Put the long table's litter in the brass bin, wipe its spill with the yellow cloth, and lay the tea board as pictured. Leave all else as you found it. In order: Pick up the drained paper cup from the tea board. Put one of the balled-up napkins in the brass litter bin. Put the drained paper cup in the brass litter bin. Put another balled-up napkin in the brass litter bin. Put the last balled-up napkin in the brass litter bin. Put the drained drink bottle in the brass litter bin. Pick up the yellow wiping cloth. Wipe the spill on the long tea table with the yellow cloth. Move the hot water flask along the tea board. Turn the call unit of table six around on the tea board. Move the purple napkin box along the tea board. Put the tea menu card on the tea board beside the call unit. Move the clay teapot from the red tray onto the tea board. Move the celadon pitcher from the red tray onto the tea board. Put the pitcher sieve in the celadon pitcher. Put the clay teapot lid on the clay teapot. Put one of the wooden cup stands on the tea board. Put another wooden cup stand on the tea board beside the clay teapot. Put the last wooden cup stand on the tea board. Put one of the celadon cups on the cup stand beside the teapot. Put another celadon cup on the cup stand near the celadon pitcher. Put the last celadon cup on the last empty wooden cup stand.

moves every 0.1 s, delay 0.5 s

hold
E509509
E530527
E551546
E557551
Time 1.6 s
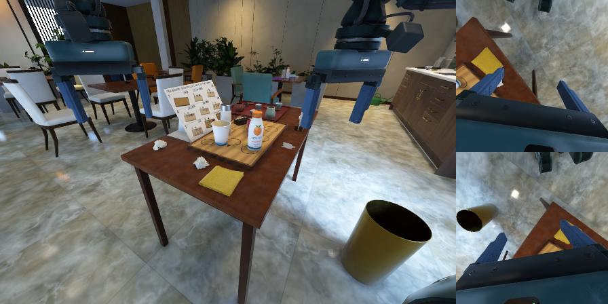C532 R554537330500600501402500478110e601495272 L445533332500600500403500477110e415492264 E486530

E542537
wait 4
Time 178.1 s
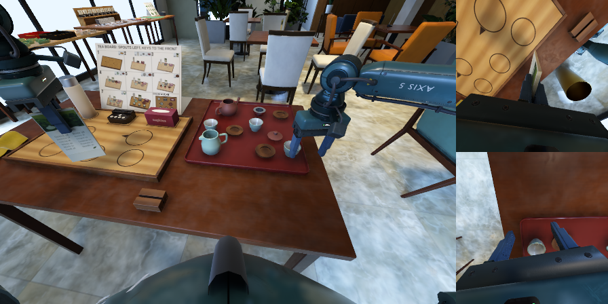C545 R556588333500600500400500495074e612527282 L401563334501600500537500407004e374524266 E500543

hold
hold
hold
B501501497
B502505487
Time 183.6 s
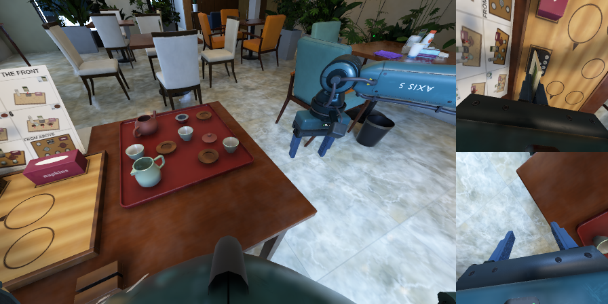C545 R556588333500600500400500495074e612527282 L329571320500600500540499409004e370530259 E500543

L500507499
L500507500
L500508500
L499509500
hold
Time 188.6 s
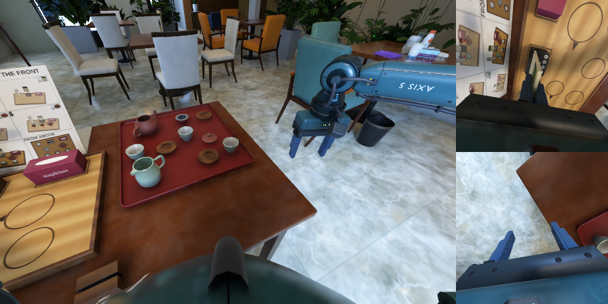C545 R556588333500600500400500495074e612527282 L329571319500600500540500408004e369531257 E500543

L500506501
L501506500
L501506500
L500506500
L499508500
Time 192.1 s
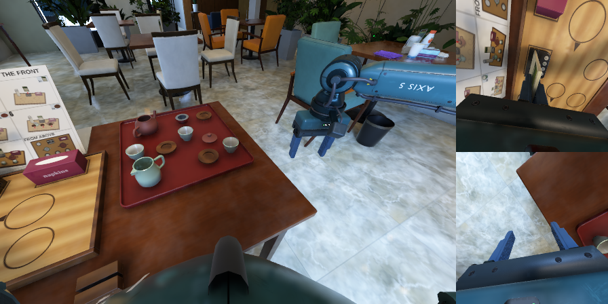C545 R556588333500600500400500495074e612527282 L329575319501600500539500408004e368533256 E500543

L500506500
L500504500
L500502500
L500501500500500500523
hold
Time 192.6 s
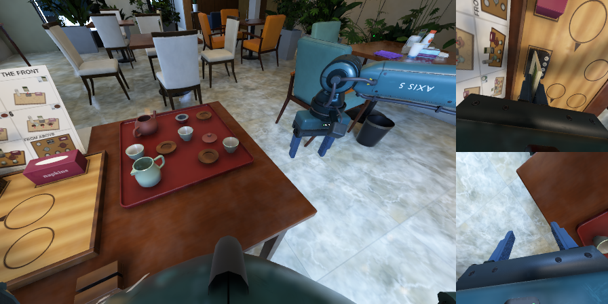C545 R556588333500600500400500495074e612527282 L329577319501600500539500408004e368533256 E500543

hold
hold
hold
hold
hold
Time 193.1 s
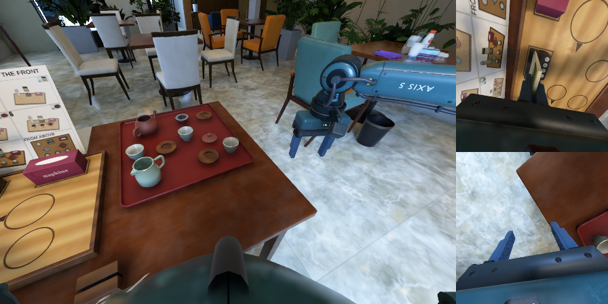C545 R556588333500600500400500495074e612527282 L329578319501600500539500408014e368534256 E500543

hold
hold
L500478500
L502458501500501501508
L511459508500506502500
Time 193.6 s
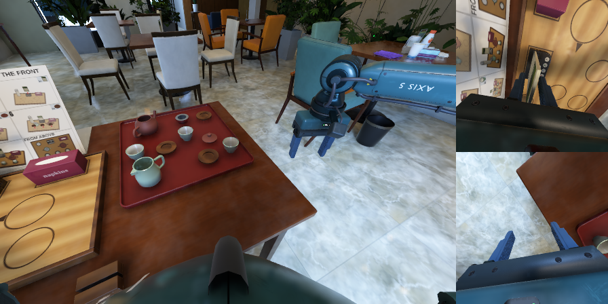C545 R556588333500600500400500495074e612527282 L329578319501600500539500408027e368534256 E500543

L519474515499512502513e506485509
L526491521498516503500
L530503524499517503510
L531509525499517503500
L531509525499517503510
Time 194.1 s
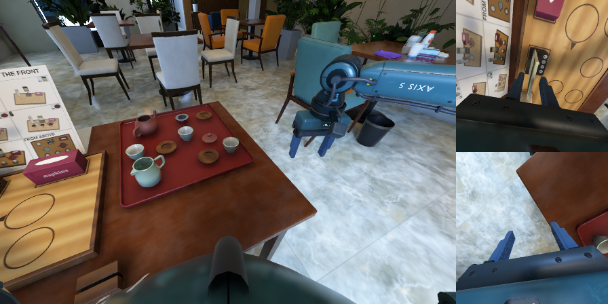C545 R556588333500600500400500495074e612527282 L331565320499600500536501407035e369530258 E500543

L531509525500517504500
L531509525500517504510
L531508525501518503500
L530508525501518503510
L530508525501517503500
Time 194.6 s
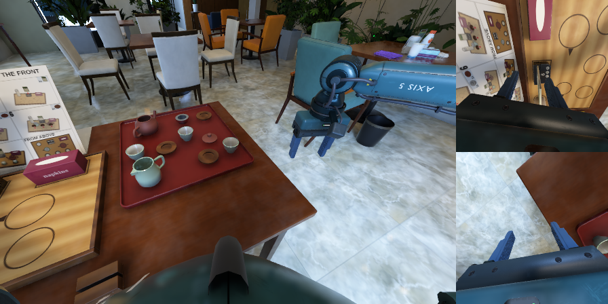C545 R556588333500600500400500495074e612527282 L347565332493600499505500400062e372527263 E500543

L531509525501517503510
L531508525501517503500
L531508525501517503510e511496516
L531508526502517503500e512496517
L531508526502517503510e512499516
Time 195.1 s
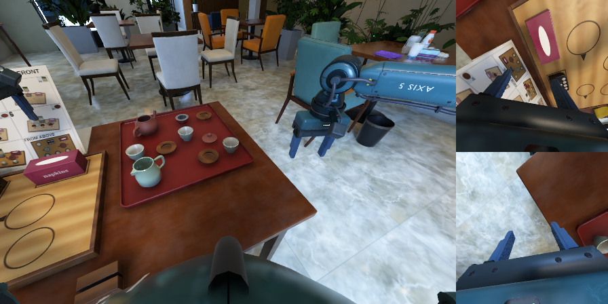C545 R556588333500600500400500495074e612527282 L364570346487599504472500404082e375527270 E500543

L531509525502517503500e513499518
L532508526502517502500
L532508526502517502500
L532508526503518502500
L531509525503518502500
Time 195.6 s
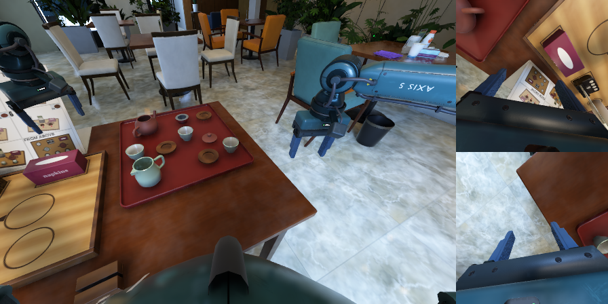C545 R556588333500600500400500495074e612527282 L381574359483598511443499418109e382525279 E500543

L532508526503517502500
L532508526503517502500
L532508525504517502500
L532509525504517502500
L531509525503517501500
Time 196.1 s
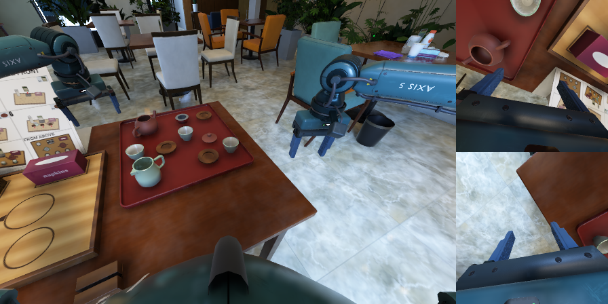C545 R556588333500600500400500495074e612527282 L399579373484597521419500441110e390526289 E500543

L521510520503513501500
L510511512502508500500
L504510506501504500500
L501507504501502500500
L500504502
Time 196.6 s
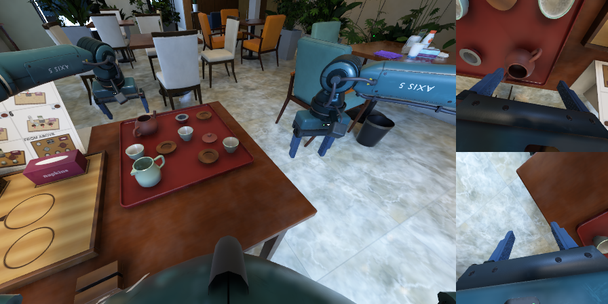C545 R556588333500600500400500495074e612527282 L417584386490595531405499470110e401529298 E500543

L500502501
hold
hold
hold
L499514504
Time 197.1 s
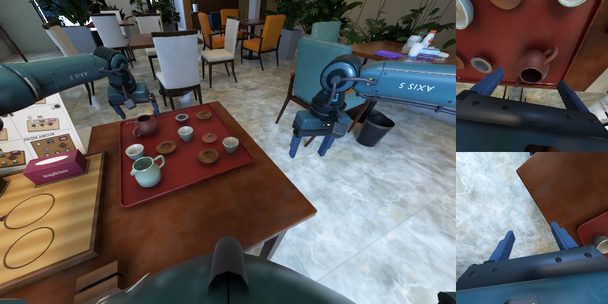C545 R556588333500600500400500495074e612527282 L420588390492594533402500478110e404532300 E500543

L497527508
L497534510
L497531510
L498522508
L499514505
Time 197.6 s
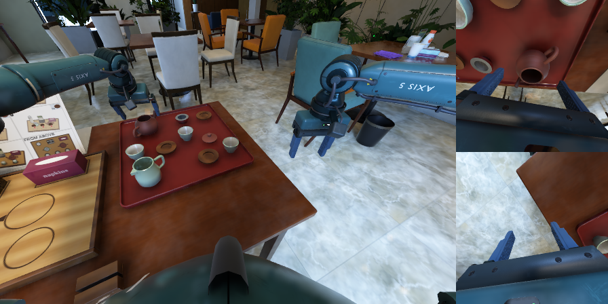C545 R556588333500600500400500495074e612527282 L420591391492594534402500478110e405534301 E500543

L499507503
L500504501
L500502500
L500501500
hold
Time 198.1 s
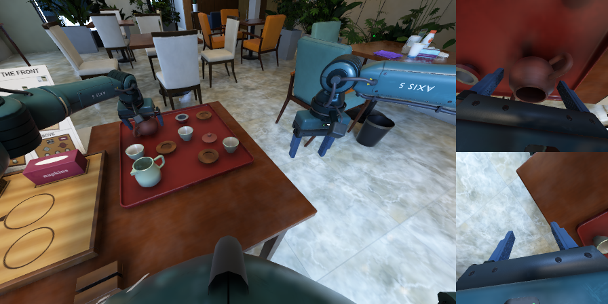C545 R556588333500600500400500495074e612527282 L419605396492594533402500478110e410542304 E500543

L500499500500500499470
hold
L499500500500500500500
hold
hold
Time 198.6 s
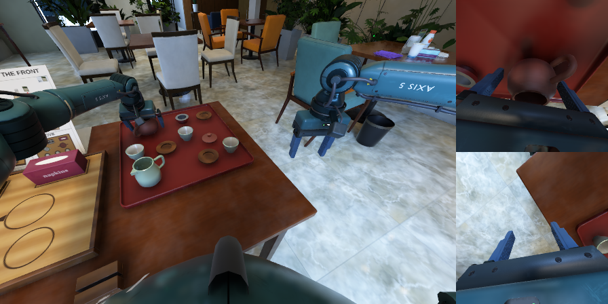C545 R556588333500600500400500495074e612527282 L418606396492594534402500478110e411543304 E500543

hold
hold
hold
L498484495500495500500
L495469490500490501500
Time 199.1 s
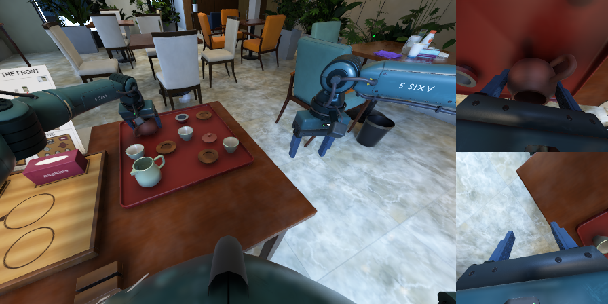C545 R556588333500600500400500495074e612527282 L418606396493594534402500478088e411543304 E500543

L491468483500486501500
L488479478500483500500e481479488
L486484475500482499500
L487484475500482499500
L487484475499481500500
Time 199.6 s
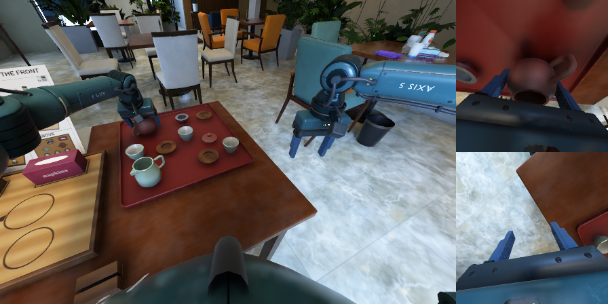C545 R556588333500600500400500495074e612527282 L417599394490594533404500471088e408538303 E500543

L487484475499481500500
L487484475500482500500
L487485475500482500500
L487485474500481500500
L488485474500481500500
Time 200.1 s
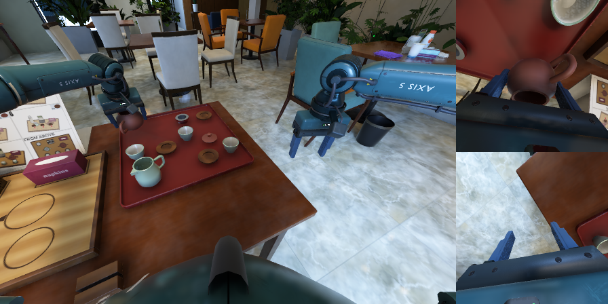C545 R556588333500600500400500495074e612527282 L410590381480594528419500441088e397529295 E500543

L487485474500482500500
L487487474499482500500
L487489473499482500500
L487491472500482500500
L486493471500481500500
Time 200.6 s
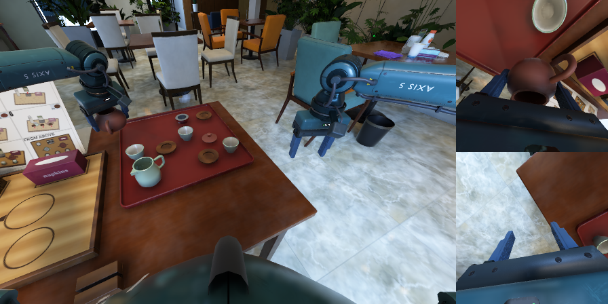C545 R556588333500600500400500495074e612527282 L403581367471594519445500416088e390524288 E500543

L486495471500481500500
L487498471500482500500e489499484
L487500471500482500500e489500483
L487501471500482500500
L487503471499482500500
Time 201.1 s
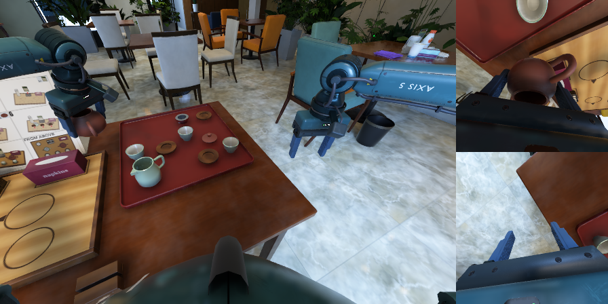C545 R556588333500600500400500495074e612527282 L395576352466594508477500403088e383523280 E500543

L487506472499481500500
L488508472500481500500
L488508472500482500500
L488509471500482500500
L488509472500481500500
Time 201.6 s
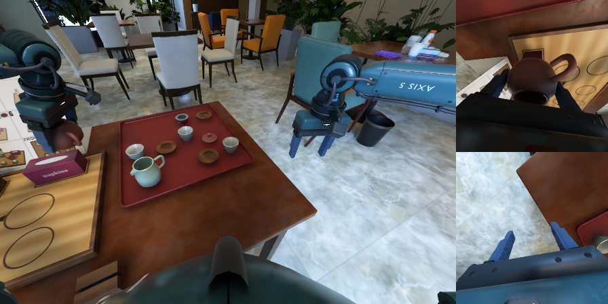C545 R556588333500600500400500495074e612527282 L388576336465594496511500401088e376524270 E500543

L488509473500482500500
L488509472500482500500
L488509473500482500500
L489510473500481500500
L490512475500482500500
